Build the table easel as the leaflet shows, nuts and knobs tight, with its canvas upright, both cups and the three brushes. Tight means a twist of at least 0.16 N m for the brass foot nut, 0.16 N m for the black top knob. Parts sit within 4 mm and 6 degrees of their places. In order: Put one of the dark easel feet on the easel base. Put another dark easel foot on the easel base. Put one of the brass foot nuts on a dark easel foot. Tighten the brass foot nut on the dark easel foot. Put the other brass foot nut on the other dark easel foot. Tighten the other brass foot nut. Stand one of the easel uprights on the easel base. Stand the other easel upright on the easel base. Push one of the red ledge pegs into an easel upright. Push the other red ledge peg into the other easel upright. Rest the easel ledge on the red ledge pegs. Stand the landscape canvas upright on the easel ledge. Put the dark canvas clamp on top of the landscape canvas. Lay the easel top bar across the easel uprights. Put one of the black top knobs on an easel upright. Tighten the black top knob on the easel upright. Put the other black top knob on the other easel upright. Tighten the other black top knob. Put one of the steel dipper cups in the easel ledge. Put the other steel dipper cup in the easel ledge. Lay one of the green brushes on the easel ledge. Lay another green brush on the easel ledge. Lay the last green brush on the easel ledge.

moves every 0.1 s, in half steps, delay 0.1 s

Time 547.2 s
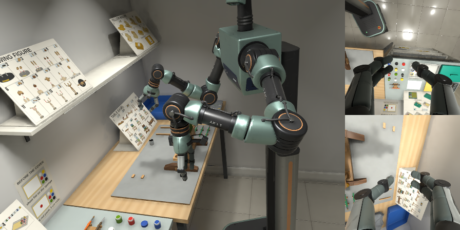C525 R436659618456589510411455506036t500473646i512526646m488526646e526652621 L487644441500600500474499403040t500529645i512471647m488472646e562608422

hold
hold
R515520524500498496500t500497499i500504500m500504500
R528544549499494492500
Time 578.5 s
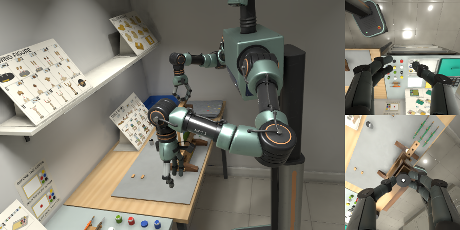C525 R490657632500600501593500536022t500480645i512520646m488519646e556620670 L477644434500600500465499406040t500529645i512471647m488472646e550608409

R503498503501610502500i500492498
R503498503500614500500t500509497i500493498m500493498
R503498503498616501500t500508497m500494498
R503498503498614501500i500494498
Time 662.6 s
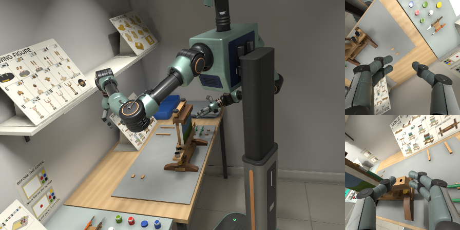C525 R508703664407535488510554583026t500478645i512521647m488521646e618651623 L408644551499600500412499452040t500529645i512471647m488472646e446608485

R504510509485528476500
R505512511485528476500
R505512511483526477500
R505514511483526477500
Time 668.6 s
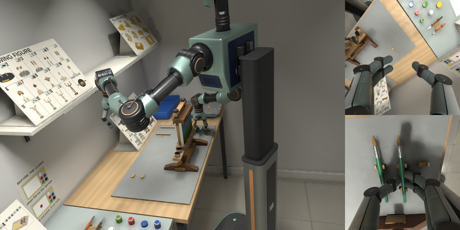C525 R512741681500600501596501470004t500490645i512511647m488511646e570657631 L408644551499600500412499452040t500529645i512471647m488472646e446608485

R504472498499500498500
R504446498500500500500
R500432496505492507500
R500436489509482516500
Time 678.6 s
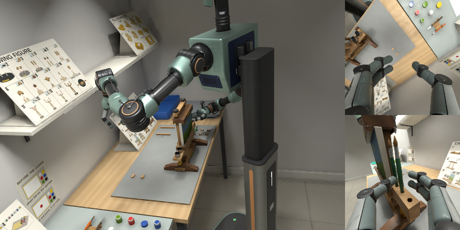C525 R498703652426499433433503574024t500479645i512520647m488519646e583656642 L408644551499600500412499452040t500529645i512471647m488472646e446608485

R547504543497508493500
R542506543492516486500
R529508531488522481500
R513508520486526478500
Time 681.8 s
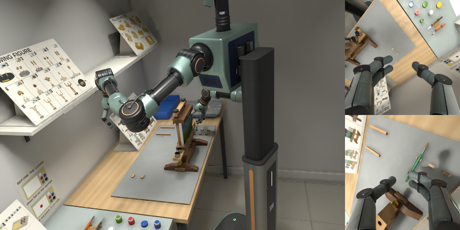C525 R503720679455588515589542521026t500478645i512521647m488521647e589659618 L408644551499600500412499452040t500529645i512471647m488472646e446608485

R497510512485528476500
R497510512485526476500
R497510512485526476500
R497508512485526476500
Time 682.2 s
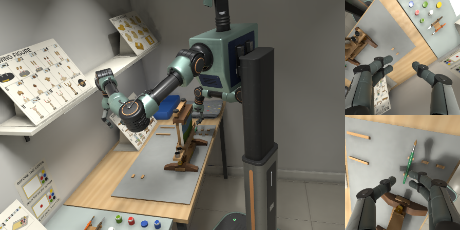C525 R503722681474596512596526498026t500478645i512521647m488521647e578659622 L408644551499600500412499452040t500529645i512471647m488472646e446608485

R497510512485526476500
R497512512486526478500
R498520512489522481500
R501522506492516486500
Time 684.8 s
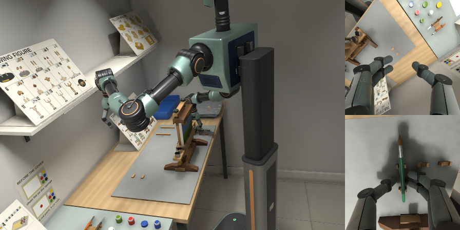C525 R502741685500600500595500470019t500481645i512517647m488518647e559654637 L408644551499600500412499452040t500529645i512471647m488472646e446608485

R503498501t500505500i500494500m500495500
Rt500505500i500494500m500495500
Rt500505500i500494499m500495500
Rt500505500i500494499m500495500
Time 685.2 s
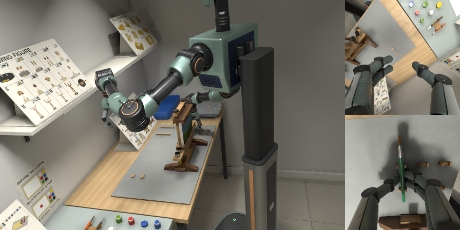C525 R502741685500600500595500470009t500486645i512512647m488513647e559654637 L408644551499600500412499452040t500529645i512471647m488472646e446608485

Rt500499500i500499499m500498500
Rt500509496i500492497m500494497
Rt500517491i500486493m500488494
Rt500524487i500481491m500483492
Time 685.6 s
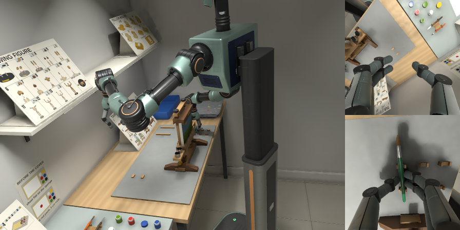C525 R502741685500600500595500470007t500486646i512510647m488511647e559654637 L408644551499600500412499452040t500529645i512471647m488472646e446608485

hold
hold
R502474499t500521489
R502446499503500501500
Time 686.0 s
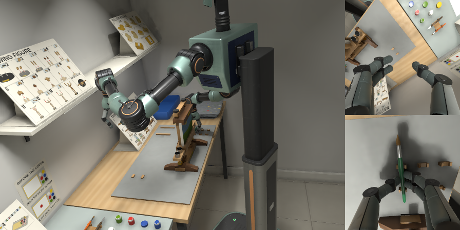C525 R502741685500600500595500470004t500489645i512509646m488510646e560654637 L408644551499600500412499452040t500529645i512471647m488472646e446608485

R503422497505494507500
R503410492507488512500
R505412487509480516500
R504416485513476520500
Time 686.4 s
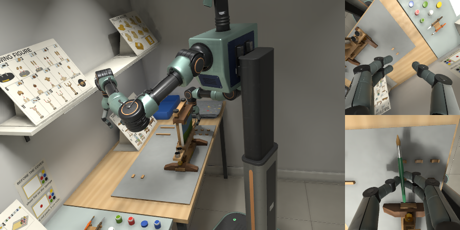C525 R502727684496600504596505474004t500489645i512509646m488510646e565656631 L408644551499600500412500452040t500529645i512471647m488472646e446608485

R504420485514474522500
R504422485514474522500
R503428486514474522500
R503438488514472522500
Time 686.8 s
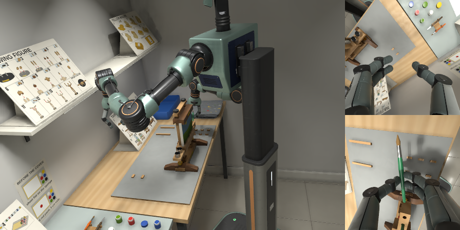C525 R502709681479597512597522493004t500489645i512509646m488510646e574658622 L408644551499600500412499452040t500529645i512471647m488472646e446608485

R505448487514472522500
R505458487514474522500
R505464487515474524500
R503470488515472524500
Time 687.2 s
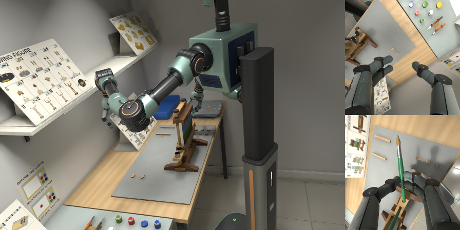C525 R502698679462591516592536515004t500489645i512509646m488510646e583659617 L408644551499600500412499452040t500529645i512471647m488472646e446608485

R503476488514474522500
R505478487515474524500
R506480489515474524500
R506482489514474522500
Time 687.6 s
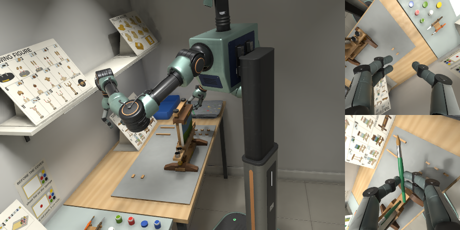C525 R501692676442580516578549539004t500489645i512509646m488510646e598657617 L408644551499600500412499452040t500529645i512471647m488472646e446608485

R503486488514474522500
R503490488515472524500
R504492489515474524500
R504494489512474523500
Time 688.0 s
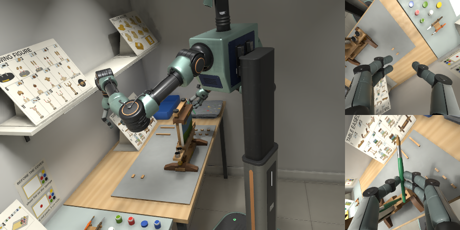C525 R501689673427567511560555558004t500489645i512509646m488510646e609654620 L408644551499600500412499452040t500529645i512471647m488472646e446608485

R503494488512474523500
R503496488514474522500
R502496490515474524500
R504498489515474524500
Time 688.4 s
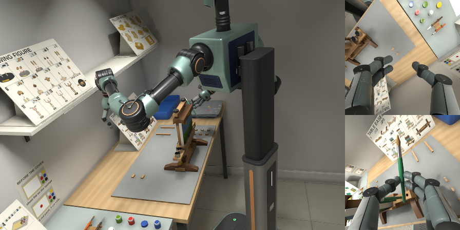C525 R501688671417556503541557571004t500489645i512509646m488510646e615652623 L408644551499600500412499452040t500529645i512471647m488472646e446608485

R504500489514474522500
R502500488514472522500
R502500490515474524500
R502500490517474523500
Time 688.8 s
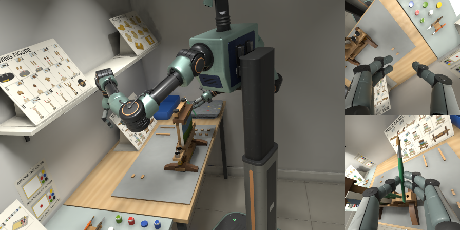C525 R501687668410542491517554583004t500489645i512509646m488510646e618651627 L408644551499600500412499452040t500529645i512471647m488472646e446608485

R502500488516474522500
R502500488515472524500
R502500488515472524500
R501500491515472524500
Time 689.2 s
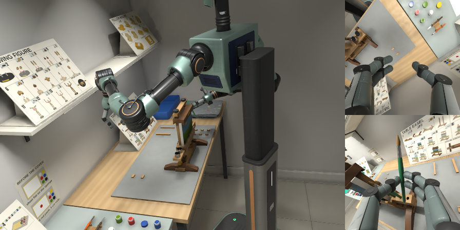C525 R501688665407526475489544589004t500489645i512509646m488510646e615652632 L408644551499600500412499452040t500529645i512471647m488472646e446608485

R500500489514474522500
R502500488514474522500
R502500488516472522500
R500502489516472522500
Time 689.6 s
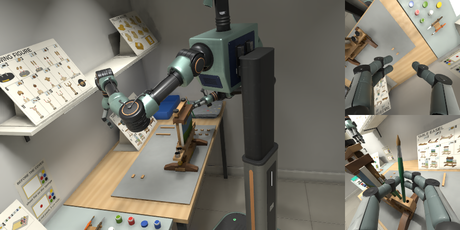C525 R501688663409515462468532589004t500489645i512509646m488510646e610653634 L408644551499600500412499452040t500529645i512471647m488472646e446608485

R500502489514474522500
R500502489515474524500
R500502489514474522500
R500506489514474522500
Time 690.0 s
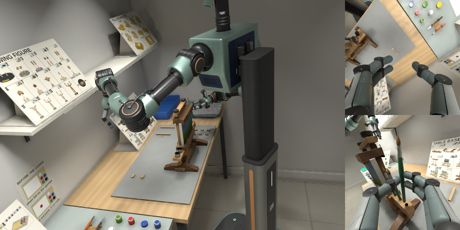C525 R501688660416506446447515583004t500489645i512509646m488510646e601655639 L408644551499600500412499452040t500529645i512471647m488472646e446608485

R501514491512478517500
R502522495509484511500
R503516497505492507500
hold
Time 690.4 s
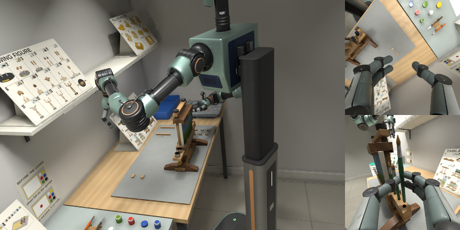C525 R501691658425501434434501575004t500489645i512509646m488510646e591656643 L408644551499600500412499452040t500529645i512471647m488472646e446608485

hold
hold
hold
hold
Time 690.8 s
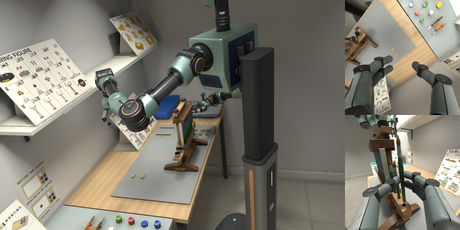C525 R501692658426500433433500574004t500489645i512509646m488510646e590656644 L408644551499600500412499452040t500529645i512471647m488472646e446608485

hold
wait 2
R503500501
R503504503497500499500
R503508503497500497500
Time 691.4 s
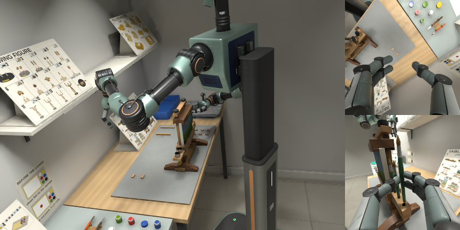C525 R501692658426500433433500574004t500489645i512509646m488510646e590656644 L408644551499600500412499452040t500529645i512471647m488472646e446608485

R503510501497500497500
R503512501
R504510498
R504510498
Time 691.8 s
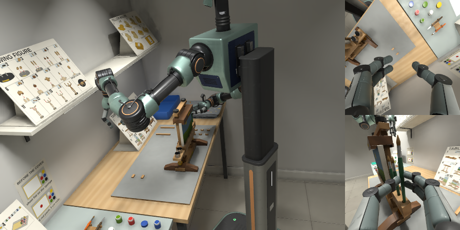C525 R501695659426500433433503574004t500489645i512509646m488510646e588655645 L408644551499600500412499452040t500529645i512471647m488472646e446608485

R502510499
R503510501
R503510501
R502510499
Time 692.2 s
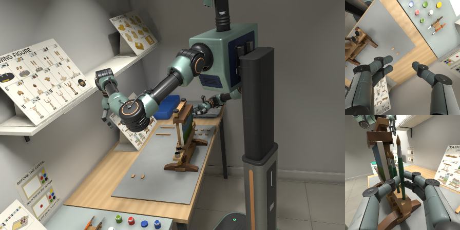C525 R501697659426500433433503574004t500489645i512509646m488510646e586655645 L408644551499600500412499452040t500529645i512471647m488472646e446608485

R502510499
R502510499
R502512499m500483491
R503510501
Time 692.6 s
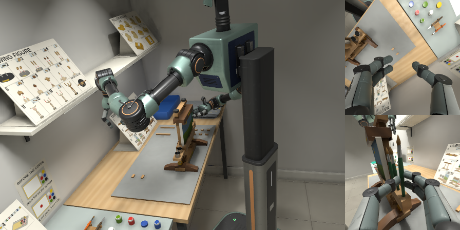C525 R501700659426500433433503574004t500489645i512509646m488510646e584655646 L408644551499600500412499452040t500529645i512471647m488472646e446608485

R503510501
R502510499
R502506499
hold
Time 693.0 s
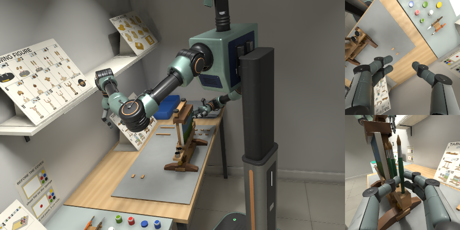C525 R501702659426500433433503574004t500488645i512509646m488510646e583655647 L408644551499600500412499452040t500529645i512471647m488472646e446608485

hold
hold
R501500502
R498500501
R496502502
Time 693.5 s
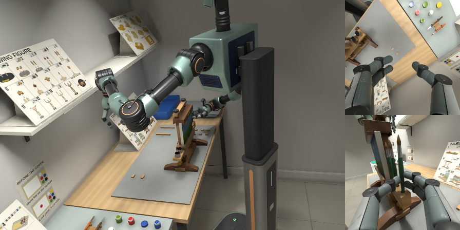C525 R500702659426500433433503574004t500488645i512509646m488509646e582655647 L408644551499600500412499452040t500529645i512471647m488472646e446608485

R498506501
hold
Rm500484492
R503498501
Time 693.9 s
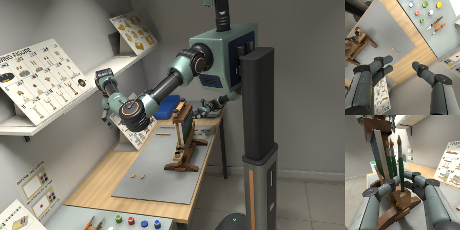C525 R500703659426500433433503574004t500488645i512509646m488509646e581655648 L408644551499600500412499452040t500529645i512471647m488472646e446608485

hold
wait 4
Rt500513494i500489495m500490496
Rt500502499i500498499m500498499
Rt500499500i500501500m500501500
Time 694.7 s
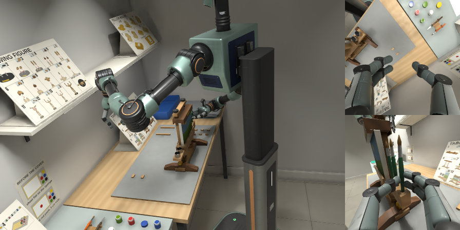C525 R500703659426500433433503574004t500488645i512510647m488509646e581655648 L408644551499600500412499452040t500529645i512471647m488472646e446608485

Rt500498500i500503500m500503500
Rt500497500i500504500m500504500
Rt500494500i500508500m500506500
Rt500492500i500508500m500507501
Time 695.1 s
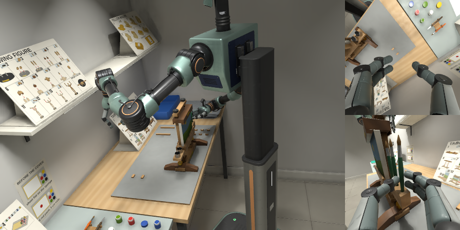C525 R500703659426500433433503574011t500484645i512513647m488513646e581655648 L408644551499600500412499452040t500529645i512471647m488472646e446608485

hold
Rt500498500m500504500
Rm500502500
R509498505
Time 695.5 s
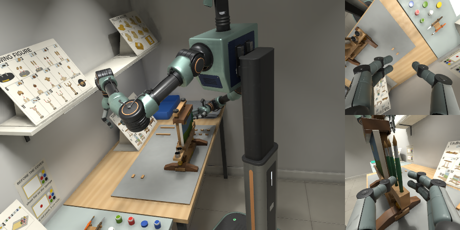C525 R500703659426500433433503574024t500478645i512520647m488518647e581655648 L408644551499600500412499452040t500529645i512471647m488472646e446608485

R527498521
R546490537m500501500
R560468539
R560446528
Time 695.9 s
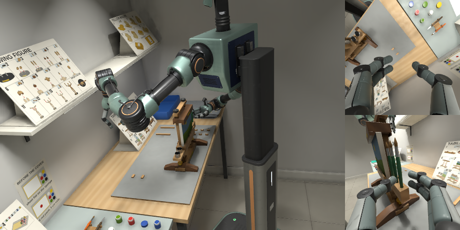C525 R504702663426500433433503574024t500479645i512520647m488519646e583654650 L408645551499600500412499452040t500529645i512471647m488472646e446608485

R548426505
R533414481
R522414451
R511426425
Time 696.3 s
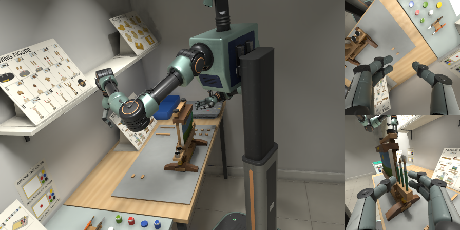C525 R514688666426501433433502574024t500479645i512520647m488520646e601652648 L408644551499600500412499452040t500529645i512471647m488472646e446608485

R503448407
R497468397
R493484392
R489494389
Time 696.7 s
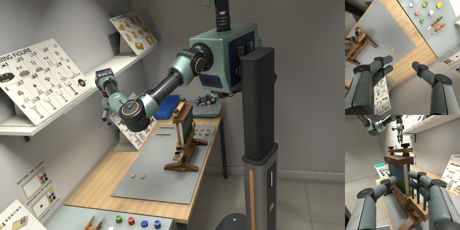C525 R515677648426501433433503574024t500479645i512520647m488520646e614651636 L408644551499600500412499452040t500529645i512471647m488472646e446608485

R489498389
R487498394
R478498418
R472500451
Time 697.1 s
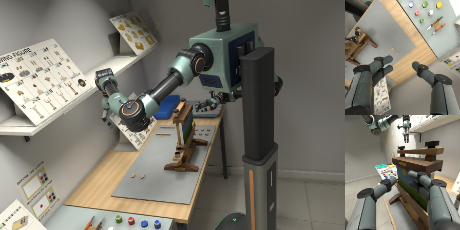C525 R512676624426500433433503574024t500479645i512520647m488520646e615652616 L408644551499600500412499452040t500529645i512471647m488472646e446608485

R482500477
hold
hold
hold
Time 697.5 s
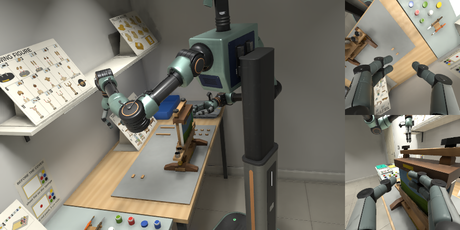C525 R508676617426500433433503574024t500479645i512520647m488520646e610653608 L408645551499600500412500452040t500529645i512471647m488472646e446608485

hold
hold
hold
hold
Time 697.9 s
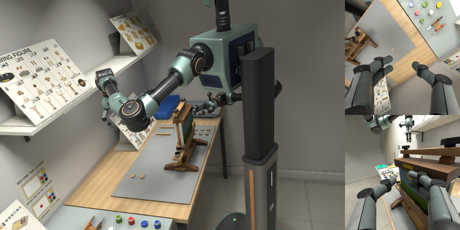C525 R508676617426500433433502574024t500479645i512520647m488520646e610653608 L408644551499600500412499452040t500529645i512471647m488472646e446608485

hold
hold
R497498503
R491500504
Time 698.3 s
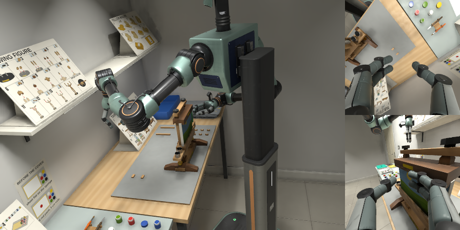C525 R508676618426500433433503574024t500479645i512520647m488520646e609653608 L408644551499600500412499452040t500529645i512471647m488472646e446608485

R491500504
R491498504
R491498504
R493498503
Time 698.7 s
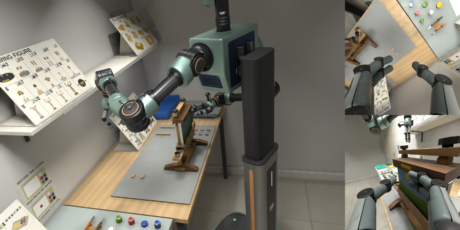C525 R505676618426500433433503574024t500479645i512519647m488520646e607654608 L408644551499600500412499452040t500529645i512471647m488472646e446608485

R494500502
R494500502
R493498503
R493498503i500504501
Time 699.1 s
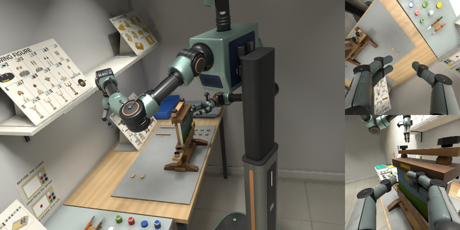C525 R504676619426500433433502574022t500479645i512516646m488520646e605655609 L408644551499600500412499452040t500529645i512471647m488472646e446608485

Ri500506501
Ri500508502
Ri500509502
Ri500510502
Ri500511502
Ri500511502
Ri500512502
hold
R496498502i500512502
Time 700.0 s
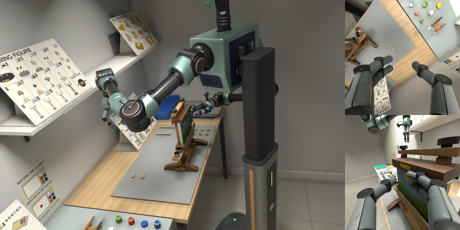C525 R504676619426500433433502574023t500479645i512517646m488520646e605655609 L408644551499600500412499452040t500529645i512471647m488472646e446608485

R498498501i500513502
R498500501i500513503
R498500501
R498498501
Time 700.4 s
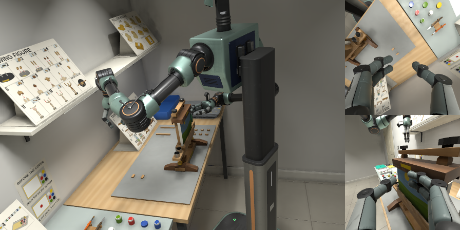C525 R504676619426500433433502574024t500479645i512519647m488520646e606654608 L408644551499600500412499452040t500529645i512471647m488472646e446608485

R498498501i500511502
R502500499t500496500i500515501m500504500
R519498494t500492500i500520500m500508500
R538498486i500520499
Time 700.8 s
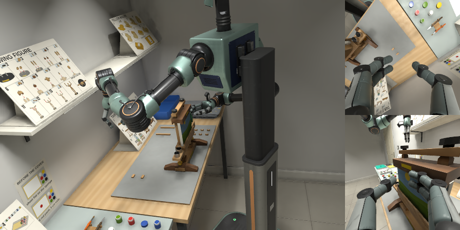C525 R505676618426500433433502574026t500478645i512522648m488521646e606654608 L408644551499600500412499452040t500529645i512471647m488472646e446608485

R556498469
R569500453498500501500i500499499
R564498451i500490500
R551498456i500488500
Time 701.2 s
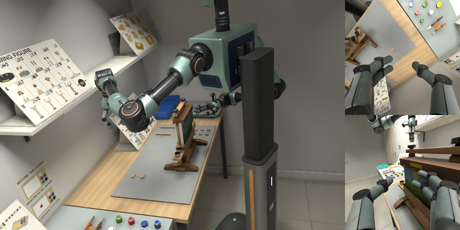C525 R515676612426500433433503574046t500471645i512540647m488528646e616649604 L408645551499600500412500452040t500529645i512471647m488472646e446608485

R528498475
hold
hold
R502500504
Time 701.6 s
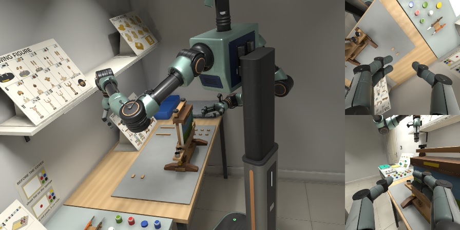C525 R521676606426500433433503574040t500471645i512529647m488528646e622645599 L408644551499600500412499452040t500529645i512471647m488472646e446608485

hold
hold
hold
hold
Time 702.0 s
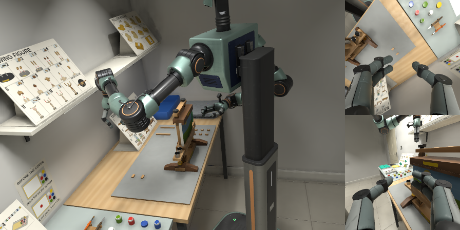C525 R521676607426500433433503574040t500471645i512529647m488528646e622645600 L408644551499600500412499452040t500529645i512471647m488472646e446608485

hold
hold
hold
hold
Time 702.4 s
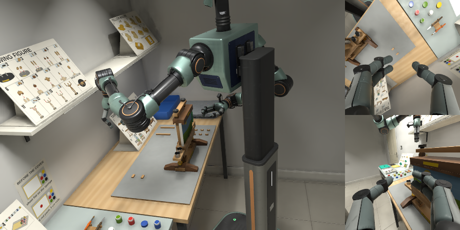C525 R521676607426500433433503574040t500471645i512529647m488528646e622645600 L408644551499600500412499452040t500529645i512471647m488472646e446608485

hold
hold
hold
hold
